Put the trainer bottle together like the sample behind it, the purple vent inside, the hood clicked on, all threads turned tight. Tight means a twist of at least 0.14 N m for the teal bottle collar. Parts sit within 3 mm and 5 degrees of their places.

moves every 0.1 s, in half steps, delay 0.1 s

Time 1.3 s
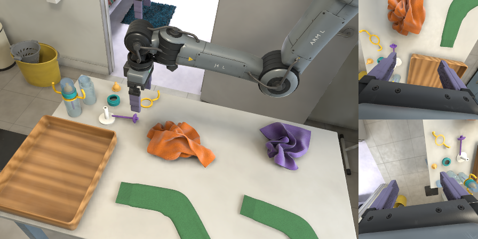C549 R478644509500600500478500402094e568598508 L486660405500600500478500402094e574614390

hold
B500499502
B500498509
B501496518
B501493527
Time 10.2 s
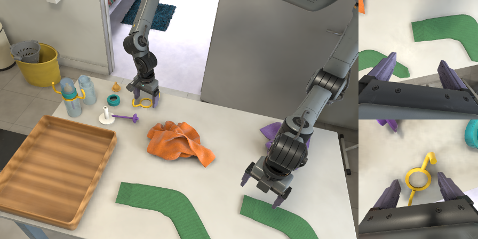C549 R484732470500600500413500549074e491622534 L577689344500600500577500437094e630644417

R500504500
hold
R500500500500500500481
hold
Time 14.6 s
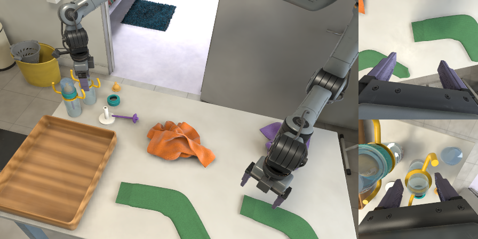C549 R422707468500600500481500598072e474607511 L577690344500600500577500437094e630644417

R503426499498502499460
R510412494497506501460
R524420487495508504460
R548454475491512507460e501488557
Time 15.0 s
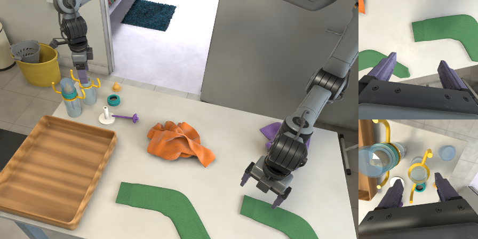C549 R424692467499600498484502599063e472603522 L577690344500600500577500437094e630644417

R571494468491514507470e511502548
R585518462491514507500
R588524457490514506500
R588526457490514506500
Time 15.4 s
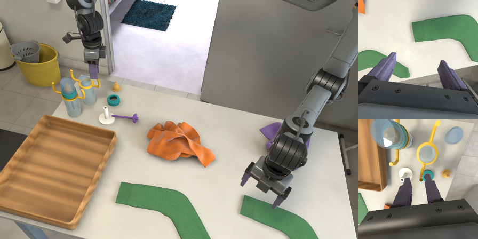C549 R439691460492599492493507600029e475605530 L577689344500600500577500437094e630644417

R591524456491512507500
R591526456491512507500
R588526457490514508500
R585530460489516510500
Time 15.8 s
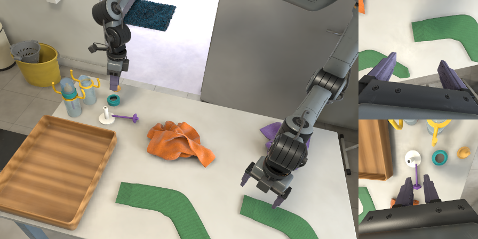C549 R459696450486598486503514599026e481612532 L577689344500600500577500437094e630644417

R582538460488516509500
R571556468489514507500
R552572475491512507500
R530574485494510506500
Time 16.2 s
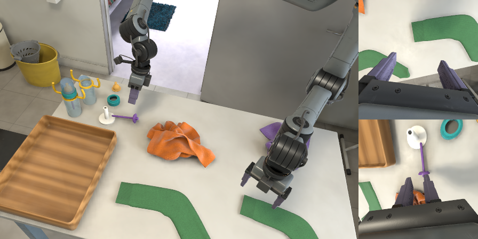C549 R476707442478596481513522597026e488621531 L577689344500600500577500437094e630644417

R511564493494508506500
R500538500
hold
R497500501
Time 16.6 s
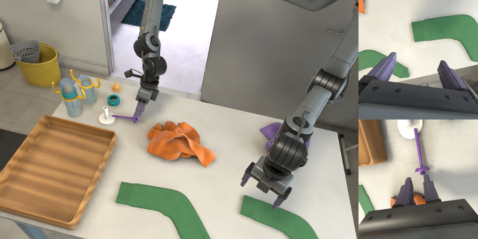C549 R479718441474594479517526595026e491623530 L577690344500600500577500437094e630644417

hold
R500506500
R500528500
R500550500
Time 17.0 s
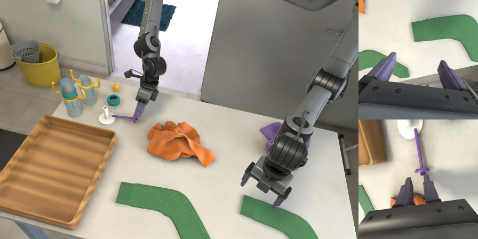C549 R479719441474594479517526595026e491624529 L577690344500600500577500437094e630644417

R501552498
R500538500
R500520500
hold
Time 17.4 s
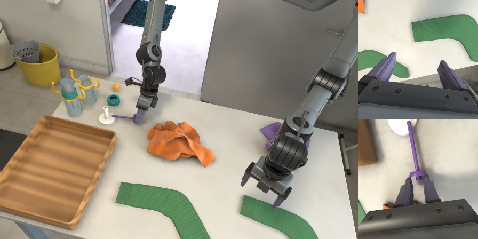C549 R479729441474594479517526595026e493626526 L577689344500600500577500437094e630644417

hold
R498498499500500500482
hold
R500500500
hold
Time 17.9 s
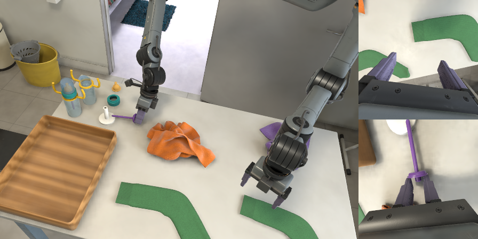C549 R479729441474594479517526595026e493626526 L577690344500600500577500437094e630644417

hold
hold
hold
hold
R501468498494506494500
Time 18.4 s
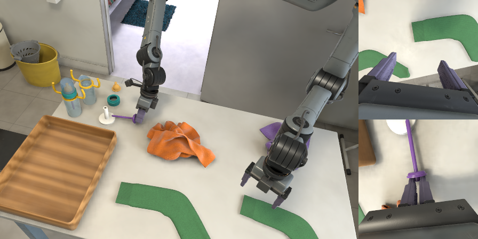C549 R479729441474594479517526595012e493626526 L577690344500600500577500437094e630644417

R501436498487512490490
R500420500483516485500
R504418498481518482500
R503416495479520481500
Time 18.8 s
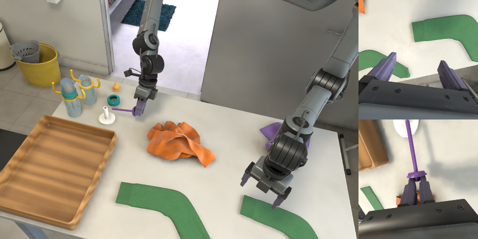C549 R479713440481594470531534589013e491621535 L577690344500600500577500437094e630644417

R501416494477520479500
R500418496477520479500
R497420498477520479494
R492424502479520481495
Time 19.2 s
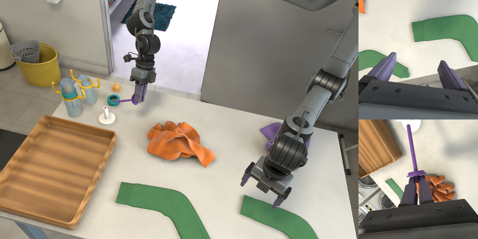C549 R479694440489589457550543576011e488614545 L577689344500600500577500437094e630644417

R485430505479520481495
R477434507477520479500
R471438510477520479500
R466446515476520481500
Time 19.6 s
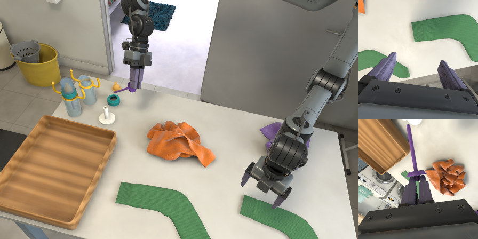C549 R475679441495582444567545559011e485603554 L577690344500600500577500437094e630644417

R463456515478520482500
R458462519479520481500
R453466521477520479500
R445470526476520481500
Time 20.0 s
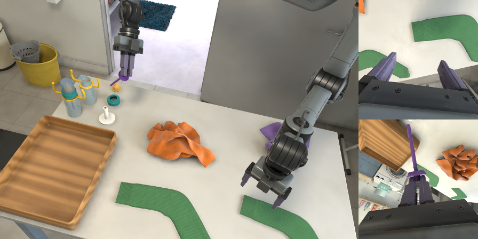C549 R465670445497572431582542540011e485592561 L577689344500600500577500437094e630644417

R441476528478520482500
R435480531478520482500
R428484534477522479500
R427486536477522479500
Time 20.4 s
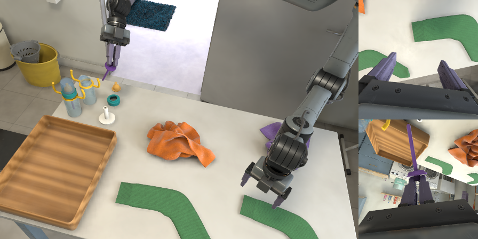C549 R451665452495560420592534520011e486586566 L577689344500600500577500437094e630644417

R427486536478520482500
R425486537478520482500
R426486535479522481500
R435488531479522481500
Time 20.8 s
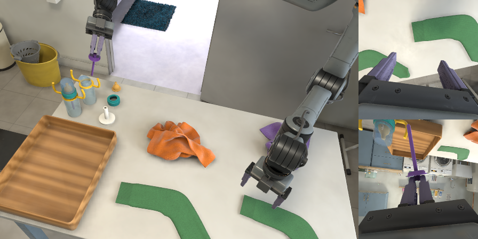C549 R435662460490547413598521500011e490591568 L577690344500600500577500437094e630644417

R445494526478520482500
R453510521480518483500
R458524519481518484500
R471534513483516485500
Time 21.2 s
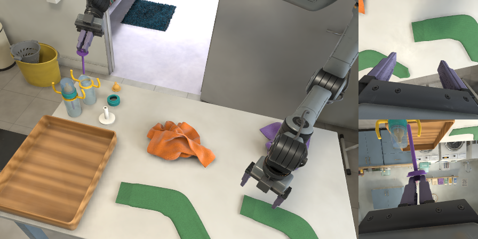C549 R424664465482535408598506484011e494600566 L577689344500600500577500437094e630644417

R487540506488512488500
R497526501494506494500
R500508500498502499500
hold
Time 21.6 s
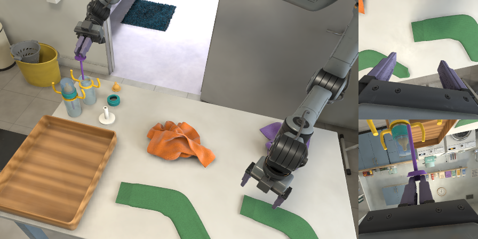C549 R422669466479531407598500478011e496606563 L577689344500600500577500437094e630644417

hold
R500508500
R500520500
R500536500
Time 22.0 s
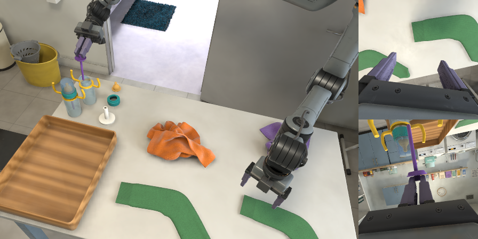C549 R422671466479531407598500478011e496607562 L577690344500600500577500437094e630644417

R500550500
R500564500
R500572500
R500572500
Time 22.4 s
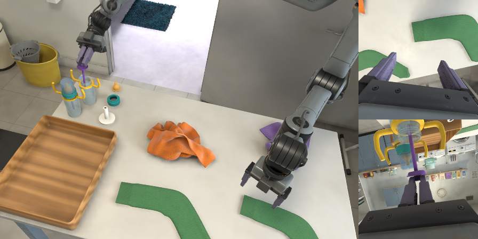C549 R422685466479530407598500478011e495614554 L577690344500600500577500437094e630644417

R500566500
R500552500
R498536499500502500513
R500518500
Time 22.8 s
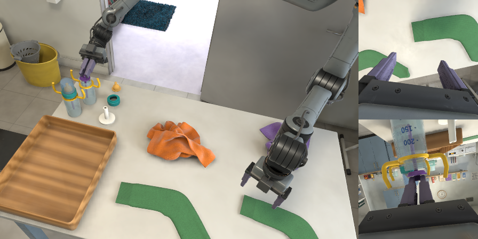C549 R422696466479530407597500478011e494619545 L577689344500600500577500437094e630644417

hold
hold
R498500499
hold
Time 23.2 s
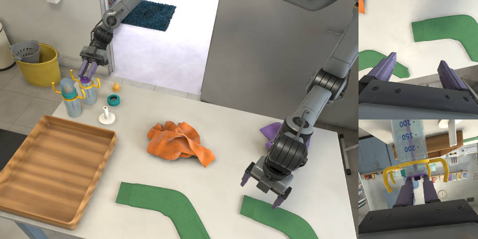C549 R422697466478530407597500477024e494619545 L577690344500600500577500437094e630644417

hold
hold
R501478503506496501522
R502460504512490503500
R509466508518486506500
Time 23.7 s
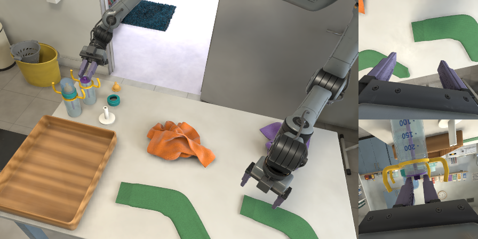C549 R422694466480533408598502479024e493615549 L577689344500600500577500437094e630644417

R515484509519486507500
R515496509519486504500
R512504507519486504500
R515510509523484509500
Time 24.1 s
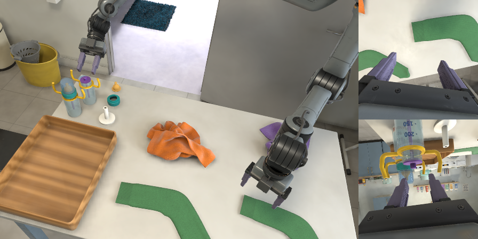C549 R425691468488545412599508490046e489608554 L577690344500600500577500437094e630644417

R523518516527480509500
R528522524528480507500
R528522524528480507500
R532524524528480507500
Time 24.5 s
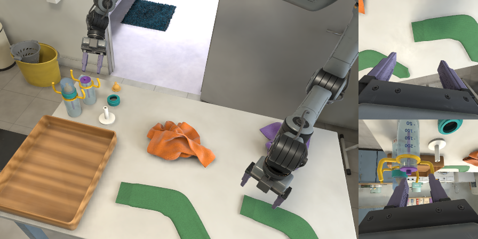C549 R430695472496562421599514507046e485601555 L577690344500600500577500437094e630644417

R531524523528480507500
R531524526530478508500
R529522526529478510500
R529522526528480507500
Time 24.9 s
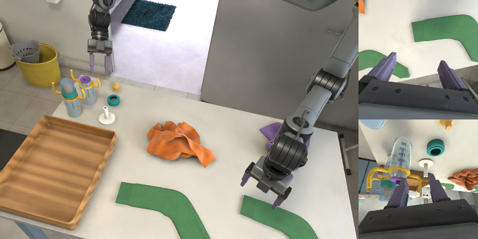C549 R437700478503577437595517526046e482596555 L577690344500600500577500437094e630644417

R529522526528480507500
R526520523530480508500
R522520522530480508500
R517520519528480507500
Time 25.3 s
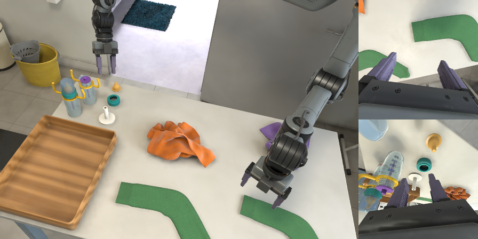C549 R443705483506590456588516544046e480594554 L577690344500600500577500437094e630644417

R516520516528478507500
R516524516527480509500
R517532519527480509500
R515538518530480508500
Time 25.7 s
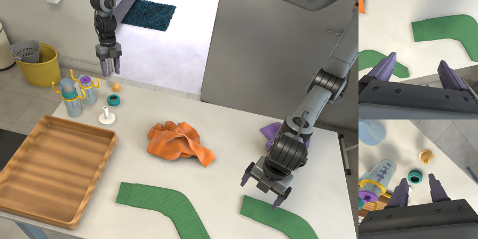C549 R446710487505597477579510560046e479597549 L577689344500600500577500437094e630644417

R508538514528480507500
R504534509524482507500
R500526507519486507500
R501514503511492504500
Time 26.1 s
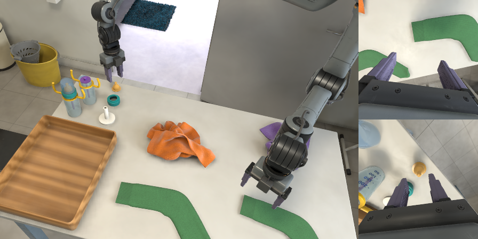C549 R448718490501600497569502572046e478604542 L577689344500600500577500437094e630644417

hold
hold
hold
R500532500
